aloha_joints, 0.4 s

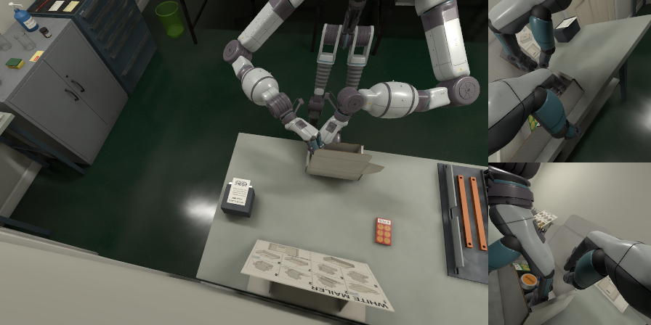R joints 50 46 -39 111 -117 29 170, 718 -85 117, 38 42 -82, 56 60 57, 3, tips 21 46 153, 30 70 155, 6 68 153. L joints 70 30 -70 114 30 -77 49, 618 -54 25, -4 2 -100, -90 43 4, 76, tips 21 -11 153, 29 -110 155, 5 -106 154. Torso joints 484. Base. Camera 1292 -139 1094, -43 -21 -88, -23 97 -12
[1.225, 0.528, -1.216, 1.993, 0.525, -1.348, 0.853, 0.64, 0.021, -0.011, 0.153, 0.029, -0.110, 0.155, 0.005, -0.106, 0.154, 0.877, 0.803, -0.686, 1.934, -2.046, 0.507, 2.974, 0.03, 0.021, 0.046, 0.153, 0.030, 0.070, 0.155, 0.006, 0.068, 0.153, 0.484, 0.000, 0.000, 0.000]

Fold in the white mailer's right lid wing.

[1.231, 0.514, -1.223, 1.965, 0.553, -1.368, 0.841, 0.65, 0.021, -0.012, 0.153, 0.032, -0.110, 0.156, 0.006, -0.107, 0.156, 0.812, 0.682, -0.562, 1.928, -2.166, 0.612, 2.993, 0.04, 0.022, 0.046, 0.153, 0.030, 0.070, 0.154, 0.006, 0.072, 0.155, 0.482, 0.000, 0.000, 0.000]
